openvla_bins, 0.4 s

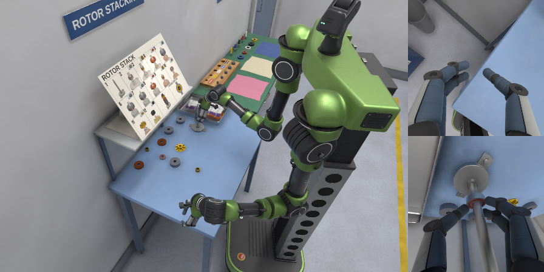R -41 -107 1644, -45 78 43, 27 58 -77, 24, tips 0 -21 145, 12 24 147, -12 16 145. L -79 343 1143, -49 59 64, -13 -78 62, 24, tips 0 21 146, 12 -20 147, -12 -20 146. Base. Camera 1153, 2 -71 -70

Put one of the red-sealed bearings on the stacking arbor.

128 134 133 128 128 128 18 128 128 128 128 128 128 128 128 128 128 128 128 128 128 128 49 128 128 128 128 128 128 128 128 128 128 128 128
